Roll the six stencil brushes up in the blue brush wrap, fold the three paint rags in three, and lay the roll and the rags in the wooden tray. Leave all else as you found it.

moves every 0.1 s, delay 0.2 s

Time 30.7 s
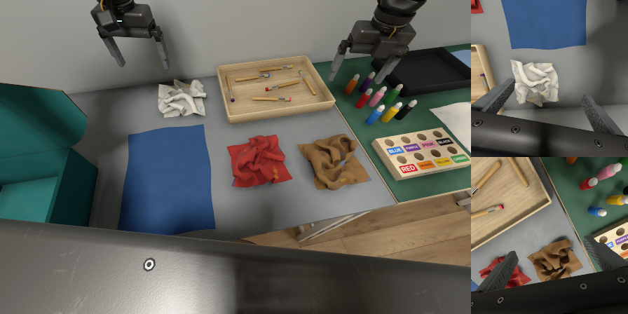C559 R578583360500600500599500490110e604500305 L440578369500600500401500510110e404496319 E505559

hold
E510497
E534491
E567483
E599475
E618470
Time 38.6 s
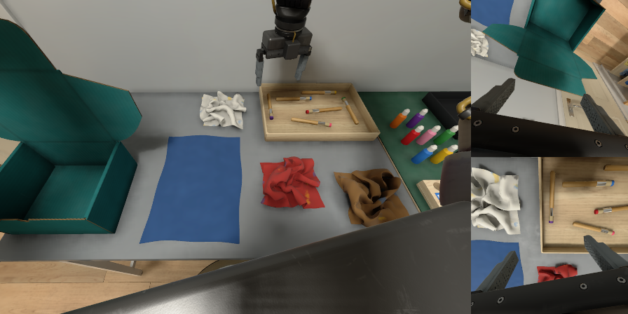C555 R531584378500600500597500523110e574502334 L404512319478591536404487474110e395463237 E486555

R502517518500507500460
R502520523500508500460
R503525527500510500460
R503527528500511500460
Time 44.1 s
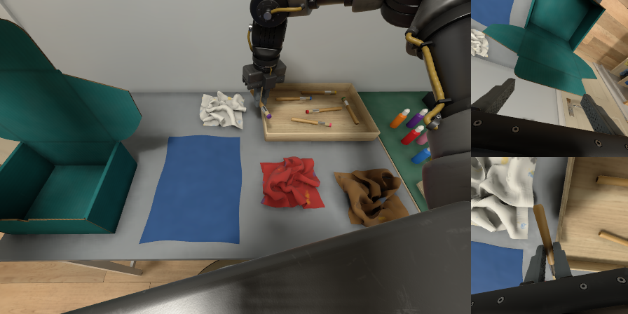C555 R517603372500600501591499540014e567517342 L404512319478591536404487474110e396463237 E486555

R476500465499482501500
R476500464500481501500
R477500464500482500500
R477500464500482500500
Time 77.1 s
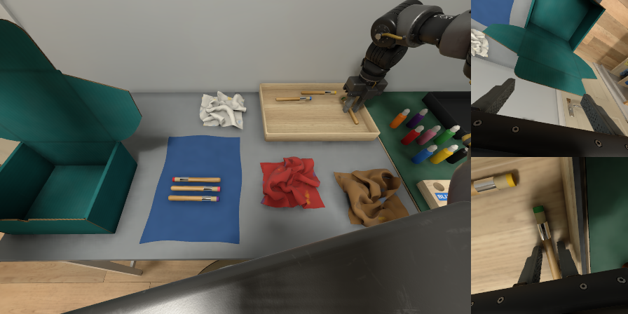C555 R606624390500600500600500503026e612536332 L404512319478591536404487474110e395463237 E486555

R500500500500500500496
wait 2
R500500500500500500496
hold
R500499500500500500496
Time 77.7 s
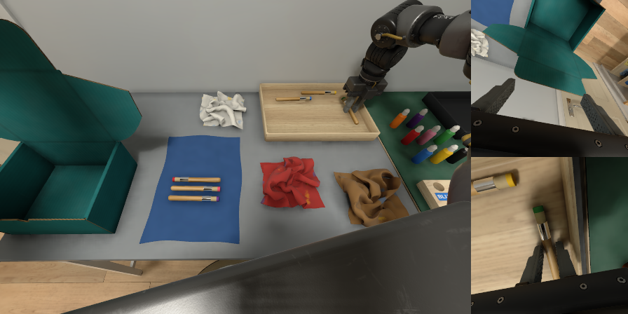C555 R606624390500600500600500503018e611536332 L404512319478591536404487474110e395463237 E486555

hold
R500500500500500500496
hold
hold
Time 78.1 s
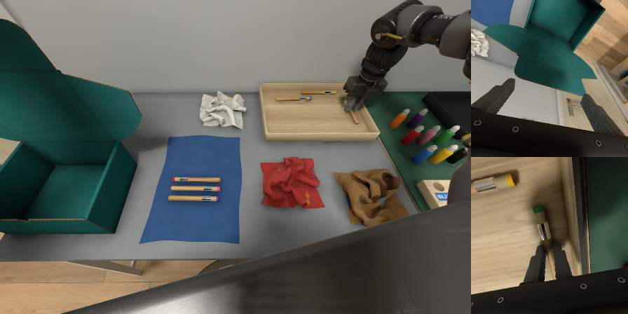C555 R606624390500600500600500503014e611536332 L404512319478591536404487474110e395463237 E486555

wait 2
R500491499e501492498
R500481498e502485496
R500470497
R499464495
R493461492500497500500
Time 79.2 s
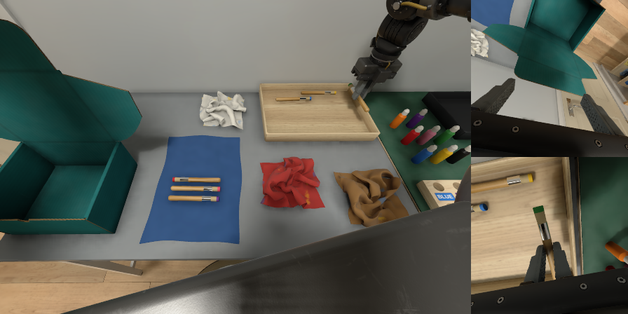C555 R600604385500600501599500510014e615523327 L404513319478591536404487474110e395463237 E486555

R455500474499485500500e498489497
R454500474500485501500e494486499
R454500473500485501500e491488502
R454500473499485501500
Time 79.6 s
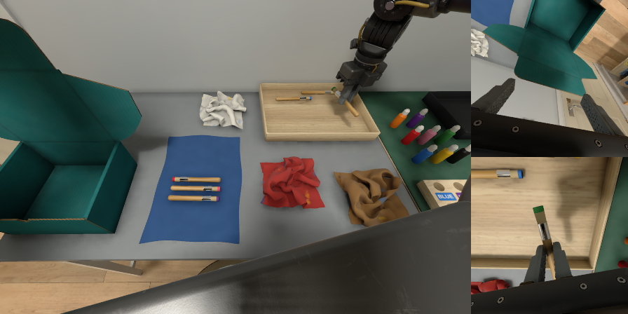C555 R583603375501600500595499530014e615519325 L404512319478591536404487474110e395462237 E486555

R454501473499485500500
R455501474499485500500
R455501474500485501500
R455500473500485501500e478493510
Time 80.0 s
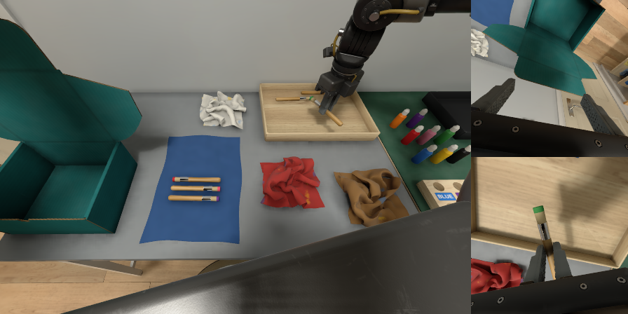C555 R565603364501600500587499550014e610517328 L404512319478591536404487474110e395463237 E486555

R454500473500484501500e473490511
R454499474499485500500
R454500474499485500500
R455500474499485500500
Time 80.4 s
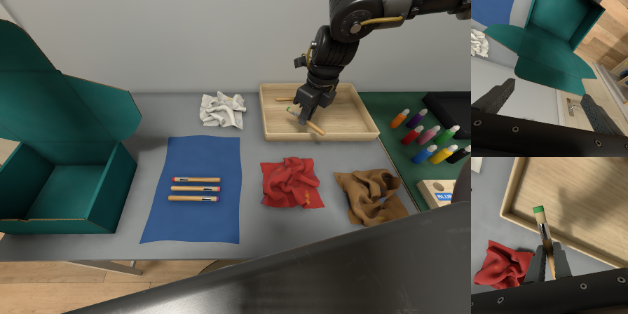C555 R547604354500600500575499567014e600514332 L404513319478591536404487474110e395463237 E486555

R456500474500485501500
R455500473500485501500e460493509
R455500473500485500500e458492508
R455500473499485500500e455493506
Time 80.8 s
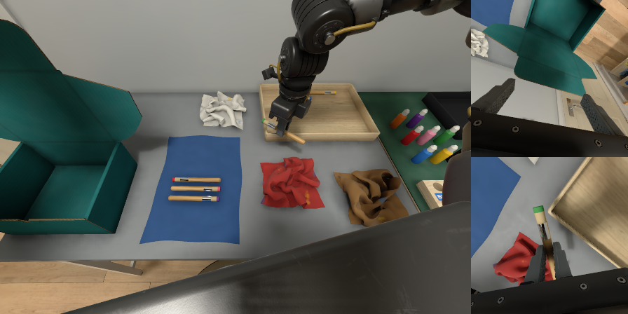C555 R528604343500600500559500581014e585511337 L404513319478591536404487474110e395463237 E486555

R455500473499485500500
R455500474500485500500
R455500474500485501500
R455500474500485501500
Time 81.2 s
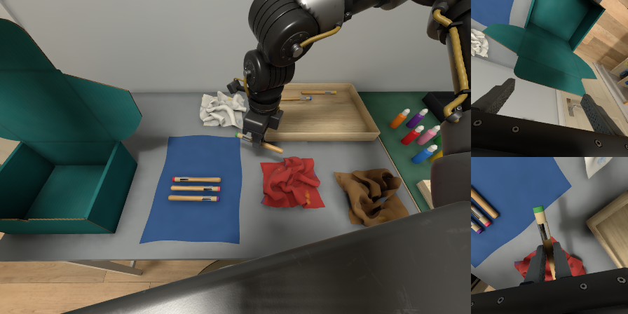C555 R510603333501600500541500591014e565509339 L404512319478591536404487474110e396463237 E486555

R455499474500485501500e451496494
R456499474500485500500
R458499475500486500500
R460501475500487500500
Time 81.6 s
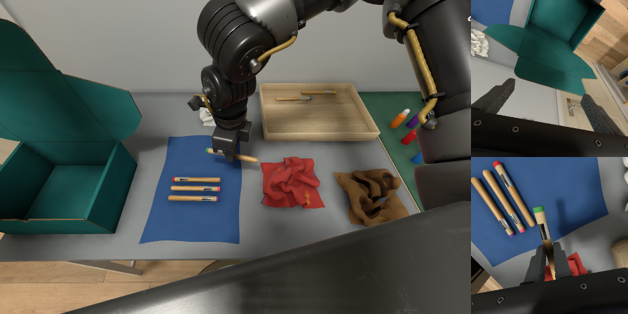C555 R492603323500600500521500598014e546508337 L404512319478591536404487474110e396463237 E486555

R463502477500488501500
R468508479500491501500
R474514481500495500500
R482520484500498500500
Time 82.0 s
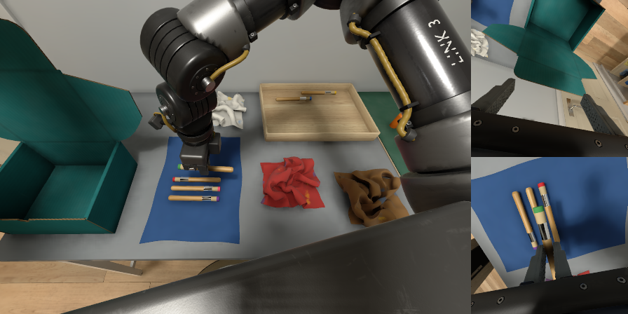C555 R477605313500600500504500600014e529509333 L404512319478591536404487474110e396463237 E486555

R488523488
R494523493
R498522497
R500519500
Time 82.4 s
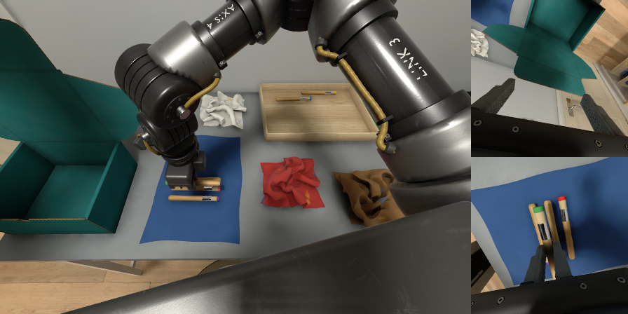C555 R471613308500600500503500600014e520516332 L404512319478591536404487474110e396463237 E486555

R500516500
R500513500
R500510500
R501505500
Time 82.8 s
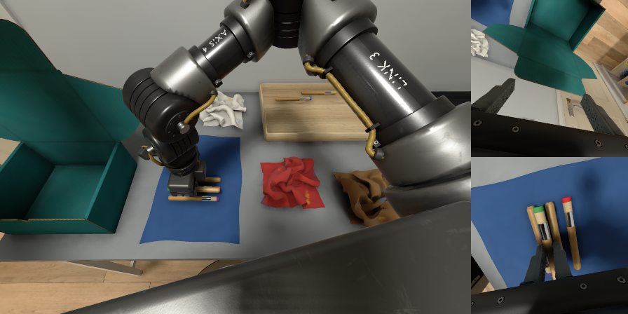C555 R471620308500600500503500600014e519522333 L404512319478591536404487474110e395463237 E486555

hold
hold
hold
R500500500500500500510
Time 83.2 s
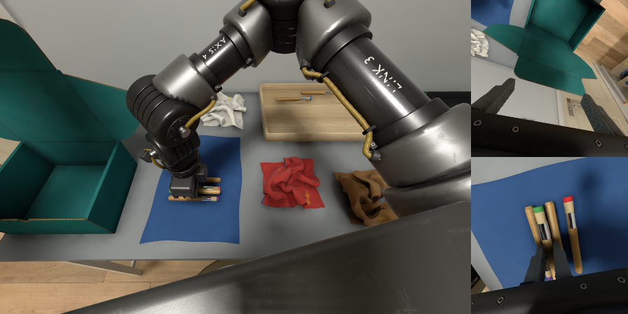C555 R471622308500600500503500600014e518523334 L404512319478591536404487474110e395463237 E486555

hold
hold
hold
hold
hold
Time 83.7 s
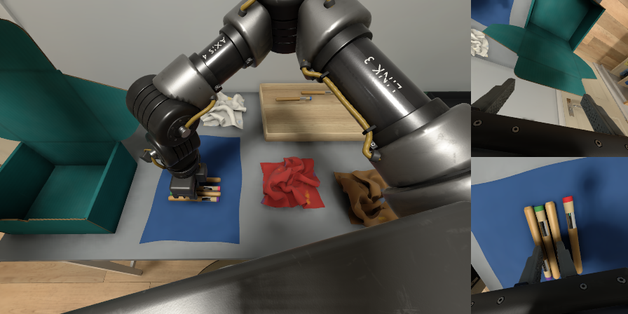C555 R471622308500600500503500600024e518523334 L404512319478591536404487474110e395463237 E486555

R500492500
R500482500
R500472501
R503468502
R512470510
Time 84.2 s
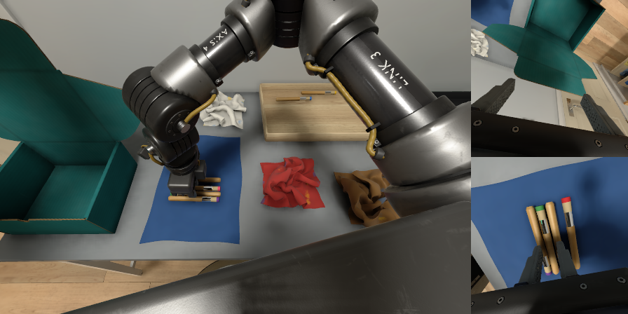C555 R471615308500600500503500600024e520518333 L404512319478591536404487474110e395463237 E486555

R523475520
R532483528
R535489532
R535494534e542493509
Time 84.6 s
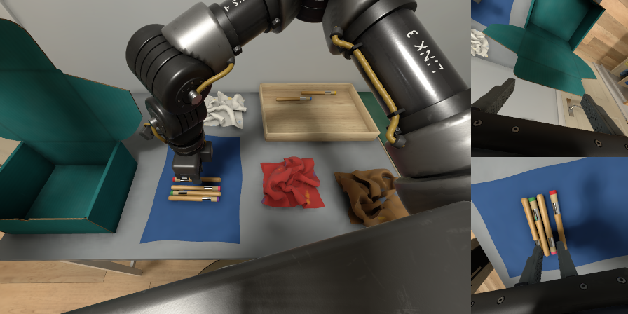C555 R479605315500600500503500600024e532511335 L404512319478591536404487474110e396463237 E486555

R533497536501500500500
R532499536502499500500
R532500538
R532500539502499499500
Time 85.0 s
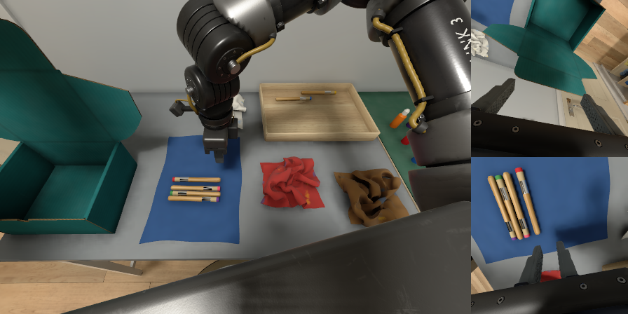C555 R493603329500600501502499600024e548509339 L404512319478591536404487474110e396463237 E486555

R531501539
R531501538502500500500
R531500538502500500500e530500500
R531500538503499500500e527498498
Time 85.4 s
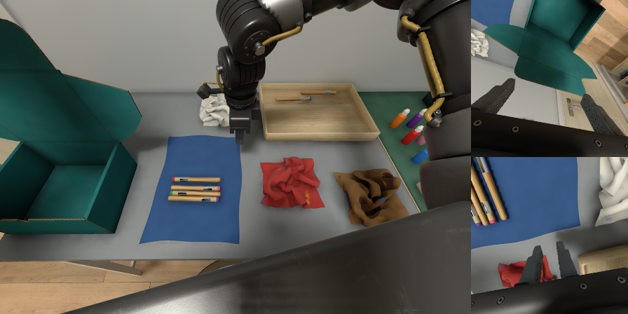C555 R505604344500600503501497600024e562511340 L404512319478591536404487474110e395463237 E486555

R531500538
R531501538502499500500
R531500538502500500500
R531500538502500500500
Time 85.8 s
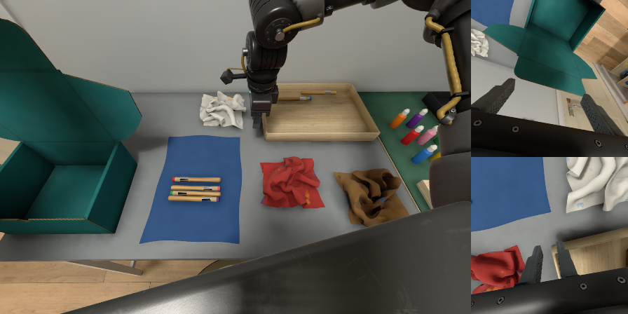C555 R518604360500600506500494600024e573511339 L404512319478591536404487474110e395463237 E486555

R531500538502500500500
R531501538503499500500
R532501538
R531500538502499499500e507502499
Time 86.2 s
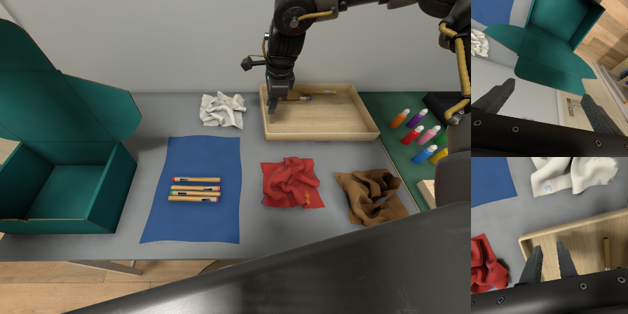C555 R531604375499600508500492600024e580514339 L404512319478591536404487474110e395463237 E486555

R531500538502500499500
R530500538503500500500e506509502
R530501536e506514504
R528501534502499500500
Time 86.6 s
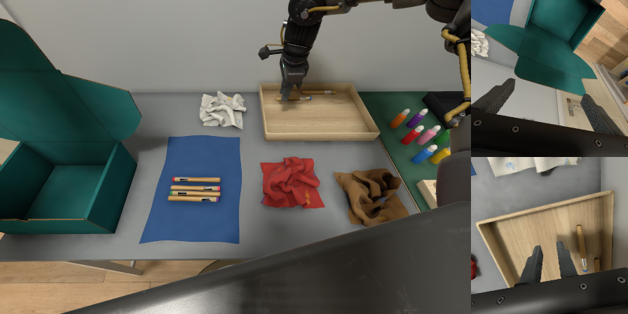C555 R543604390500599511499489599024e583516339 L404512319478591536404487474110e396463237 E486555

R526501532502499499500
R521504527502499499500
R517508522e497517505
R511515513501500500500e500518505
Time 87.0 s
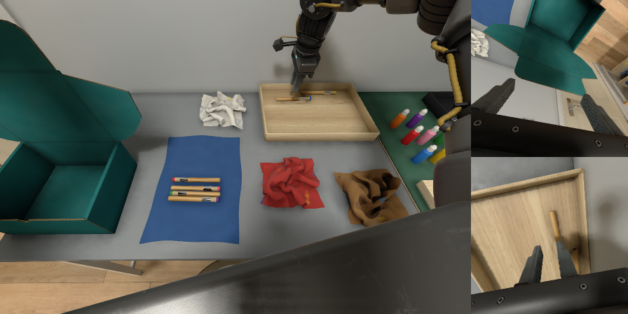C555 R554605403500599513498487599024e582520341 L404513319478591536404487474110e395463237 E486555

R506519506
R502517502
R500513500
R499506500
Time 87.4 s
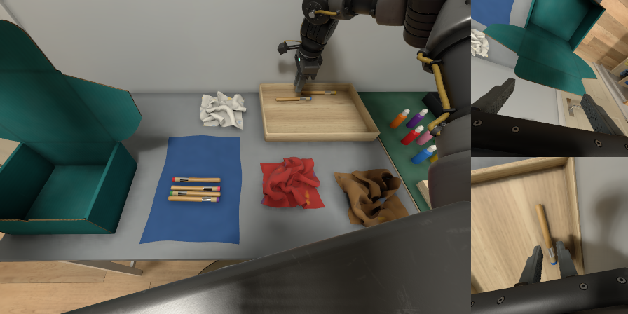C555 R557612406500599513498487599024e581527343 L404513319478591536404487474110e395463237 E486555

hold
R500500500
hold
hold
R500507499
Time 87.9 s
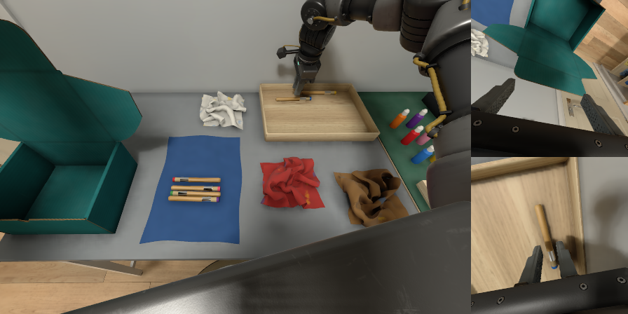C555 R557613407500599514498486599024e582528343 L404513319478591536404487474110e395463237 E486555

R500513499
R500517500
R500516501e502515502
R500514500e502515502
R500512499
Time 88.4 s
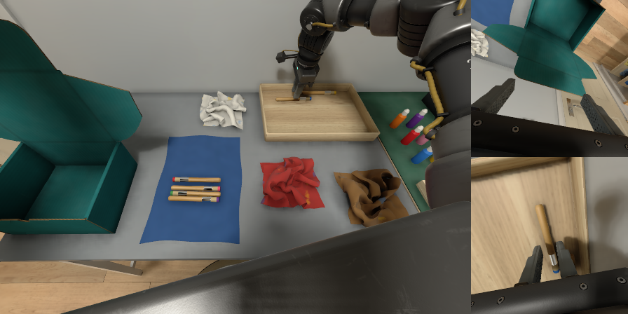C555 R557618407500599513498487599024e582532344 L404513319478591536404487474110e395463237 E486555

R500509500
R500507500
R500504500
hold
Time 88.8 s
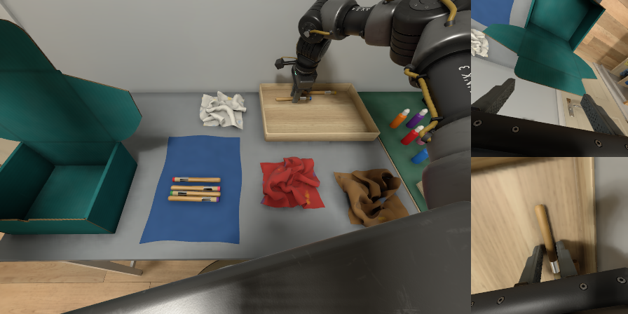C555 R557623407500599514498486599024e582535344 L404512319478591536404487474110e395463237 E486555

hold
hold
R500500500500500500496
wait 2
R500500500500500500496
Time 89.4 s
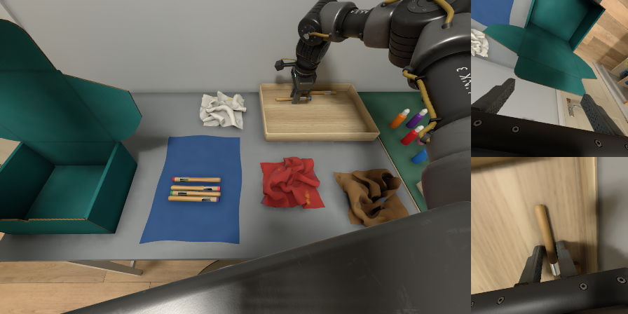C555 R557624407500599514498486599023e582536344 L404512319478591536404487474110e395463237 E486555

hold
R500500500500500500496
hold
hold
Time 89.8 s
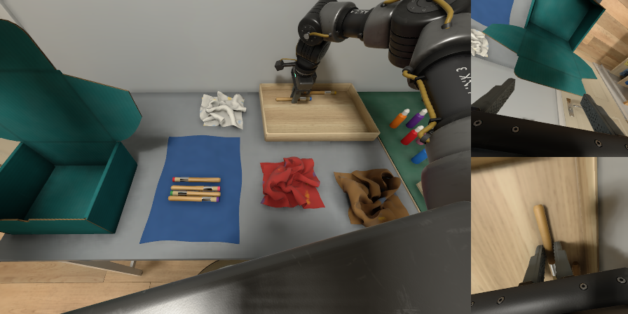C555 R557624407500599514498486599015e582536344 L404512319478591536404487474110e395463237 E486555

hold
R500500499500500500496
hold
R500500500
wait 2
R500491499499500500500
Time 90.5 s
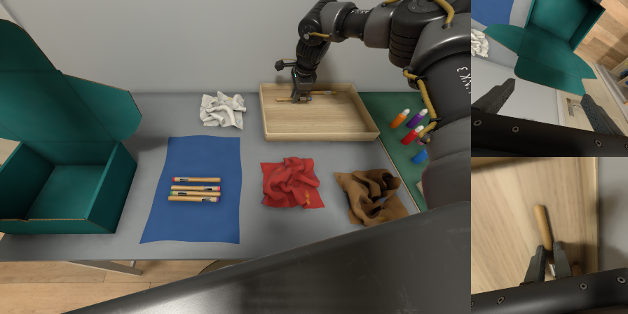C555 R557624407500599514498486599014e582536344 L404512319478591536404487474110e395463237 E486555

R500482498497500500500
R499471497495500500500
R499464496493500500500
R495460491492500500500
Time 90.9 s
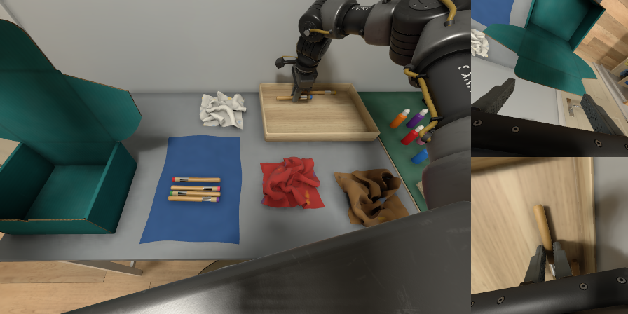C555 R557619406500599511498489599014e580532344 L404512319478591536404487474110e395463237 E486555

R489462485492500499500
R479475475495501499500e495476495
R470489467e508479493
R466498462e512485494
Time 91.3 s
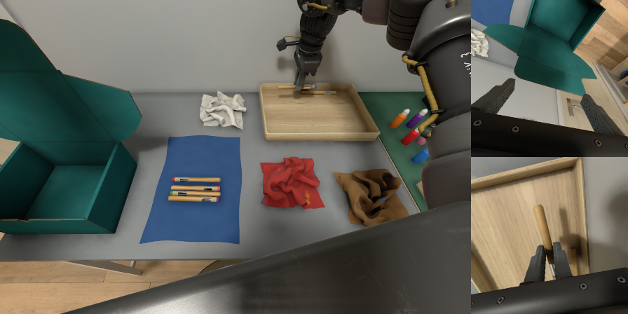C555 R554605402500600501498499600014e575524343 L404512319478591536404487474110e395463237 E486555

R465500462e507485494
R465500462499501501500e502489496
R464500462e498493498
R464500463
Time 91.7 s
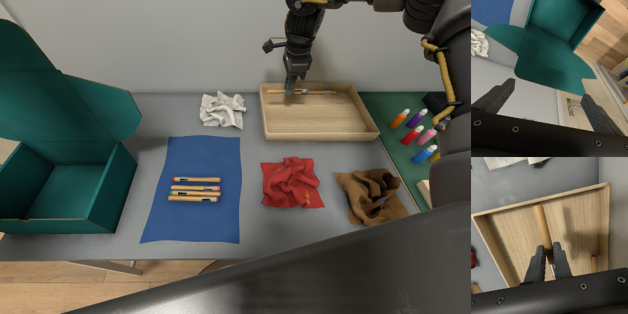C555 R540603387501600501499499600014e578517341 L404512319478591536404487474110e395463237 E486555

R464500462
R464500462e486493500
R464500462500501500500e481488498
R464500462e478488498
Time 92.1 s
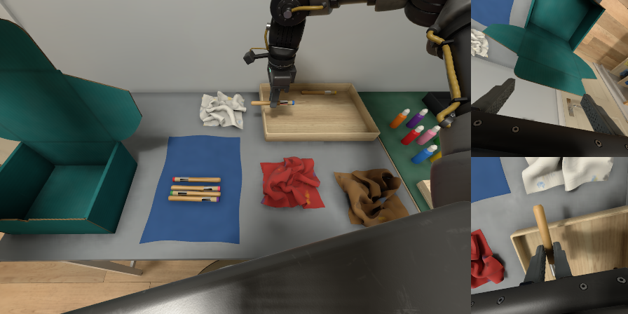C555 R526603372500600500499500600014e575516341 L404512319478591536404487474110e395463237 E486555

R465500462
R465499463
R465500463499501500500
R465500463
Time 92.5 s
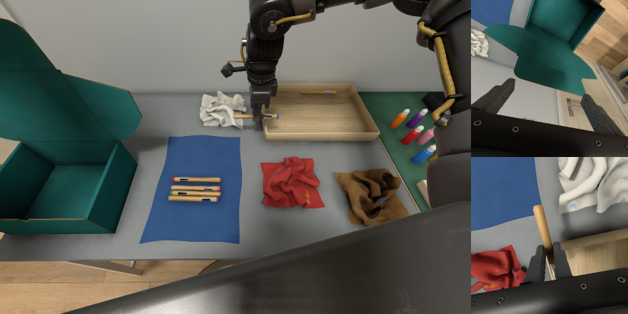C555 R512603357500600500500500600014e566513341 L404512319478591536404487474110e396463237 E486555

R464500462
R464500462
R465500463500501501500e465497495
R466500463
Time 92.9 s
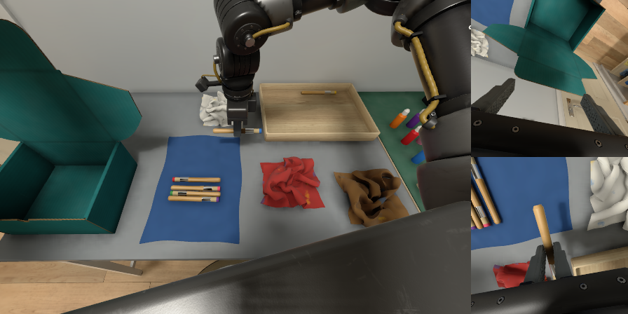C555 R497603342501600500501500600014e553513340 L404512319478591536404487474110e396463237 E486555

R467500465
R469501466
R471502469
R475508473
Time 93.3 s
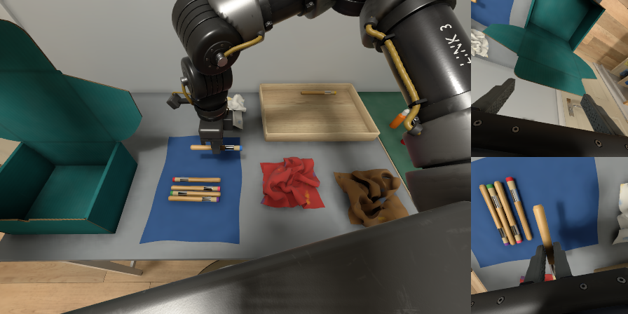C555 R483604328500600500502500600014e538512338 L404513319478591536404487474110e395463237 E486555

R478514478
R484520483
R489523488
R495523494
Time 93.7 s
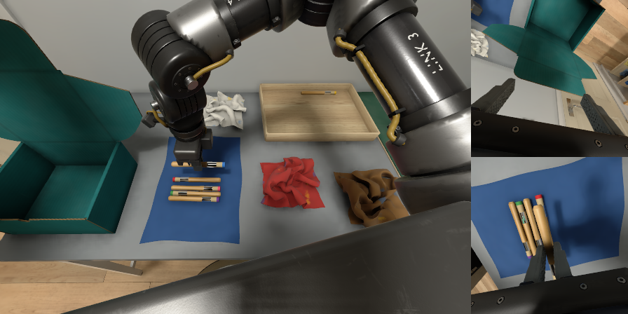C555 R474608318500600500502500600014e527517335 L404513319478591536404487474110e395463237 E486555

R498522498e493513501
R500519500
R500516500
R500512500
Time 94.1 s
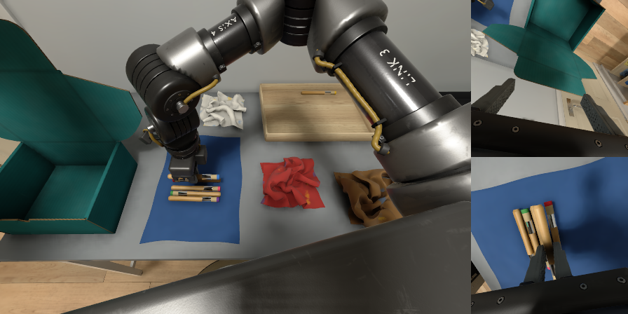C555 R471617315500600500502500600014e523522336 L404512319478591536404487474110e395463237 E486555

R500509500
R500505500
hold
hold
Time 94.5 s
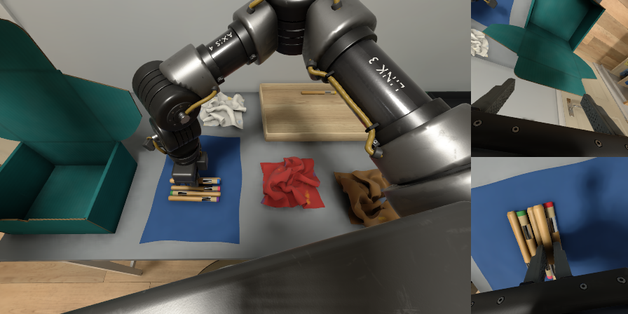C555 R471621315500600500502500600014e522525336 L404512319478591536404487474110e396463237 E486555

hold
R501500500500500500510
R501500500500500500508
hold
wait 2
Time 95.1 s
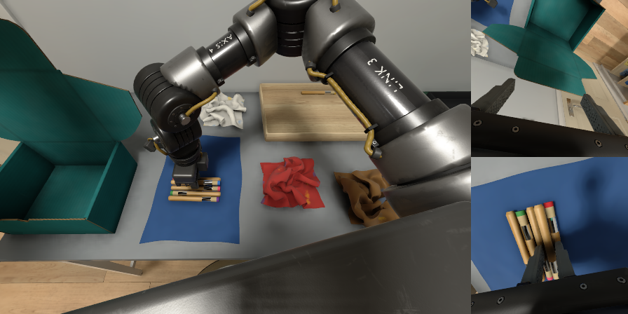C555 R471622315500600500502500600024e522525336 L404512319478591536404487474110e395463237 E486555

hold
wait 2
R500491500
R500481500
R501471501
